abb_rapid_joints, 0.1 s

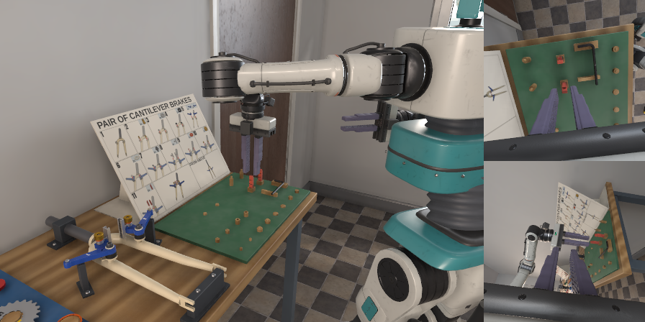R joints 32 45 -60 111 141 -27 -2, 390 50 198, 11 99 0, 0 0 -100, 22. L joints 83 77 -95 113 84 -80 -13, 388 375 83, 0 0 -100, -76 -65 0, 24. Torso joints 385. Base. Camera -550 754 513, 87 -32 -37, -34 -94 1
T_ROB_R: MoveAbsJ [31.7,44.5,-59.9,111.4,140.6,-27.4,-2.1], vmax, fine, tool0;
T_ROB_R: g_MoveTo 21.9;
T_ROB_L: MoveAbsJ [83.4,76.5,-95.4,113.1,84.0,-79.7,-12.5], vmax, fine, tool0;
T_ROB_L: g_MoveTo 24.5;
Set_torso [384.7];
Set_base [0.0,0.0,0.0];

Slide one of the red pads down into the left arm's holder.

T_ROB_L: MoveAbsJ [82.2,76.1,-95.9,112.7,83.1,-78.3,-12.2], vmax, fine, tool0;
